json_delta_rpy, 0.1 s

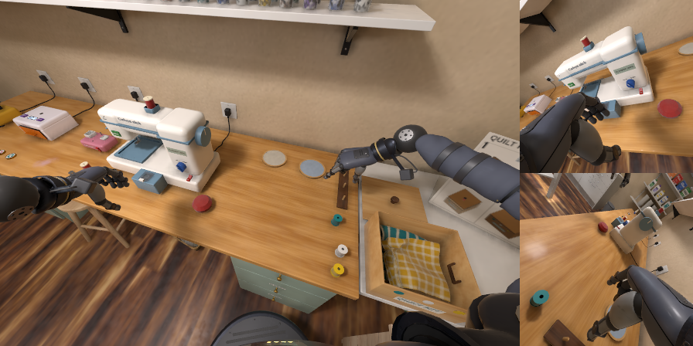R 519 -346 151, 14 3 -99, 26 96 7, 58, tips 15 -3 126, 15 96 126, 6 43 74, -10 40 66, -21 39 60. L 488 324 226, 13 -14 -98, -99 1 -14, 54, tips 15 -12 125, 21 -81 125, 4 -81 125, -13 -82 122, -28 -84 109. Base. Head -8 48. Camera 128 -11 657, 66 -9 -74, -14 -99 0

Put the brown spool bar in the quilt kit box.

{"right": {"position": {"x": 2.8, "y": -4.4, "z": -0.8}, "rotation": {"roll": -0.1, "pitch": 0.5, "yaw": -0.6}, "grip": 0.61, "index": {"index_x": -0.1, "index_y": -1.6, "index_z": -1.0}}}
